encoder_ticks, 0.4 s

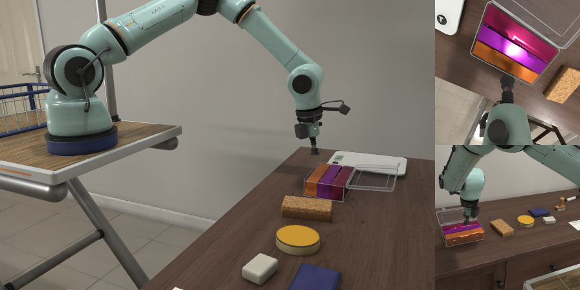R joints -62 58 -36 90 50 38 140, 764 273 94, 14 9 -99, 68 -73 3, 40. Camera 996 -682 395, -47 84 -27, 88 48 -3
1339,2713,1638,3073,2620,2478,3645,40

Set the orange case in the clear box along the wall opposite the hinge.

1382,2548,1736,3250,2772,2235,3416,40
